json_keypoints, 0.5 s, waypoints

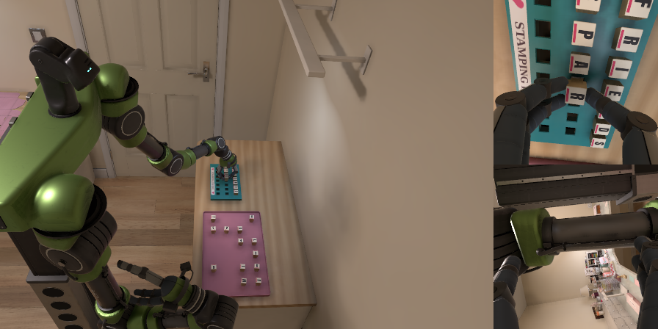R 176 -249 582, -95 29 -11, 10 -4 -99, 126, tips 0 -75 146, 12 74 147, -12 74 147. L 464 625 52, -2 0 -100, 100 3 -2, 17, tips 0 17 144, 12 -17 146, -12 -17 147. Base. Camera 348 -690 1410, 12 71 -69, 99 -7 10
{"right": {"points": [290.2, -284.4, 594.7, 168.7, -246.7, 654.4, 183.6, -252.0, 509.1], "thumb": [0.0, -74.8, 145.6], "index": [11.5, 73.6, 146.7], "middle": [-11.5, 73.6, 146.7]}, "left": {"points": [465.9, 624.5, 171.7, 481.9, 625.3, 51.4, 445.1, 624.1, 52.1], "thumb": [0.0, 17.1, 144.5], "index": [11.5, -16.7, 146.0], "middle": [-11.5, -16.8, 146.5]}, "base": [0.0, 0.0, 0.000]}

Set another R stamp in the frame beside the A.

{"right": {"points": [290.3, -284.2, 594.8, 168.8, -246.5, 654.4, 183.8, -251.8, 509.1]}, "left": {"points": [466.0, 625.1, 156.6, 474.8, 625.2, 36.4, 452.6, 624.4, 36.8], "thumb": [0.0, 6.8, 140.4], "index": [11.5, -6.8, 143.1], "middle": [-11.5, -6.4, 142.9]}, "base": [0.0, -0.2, 0.000]}
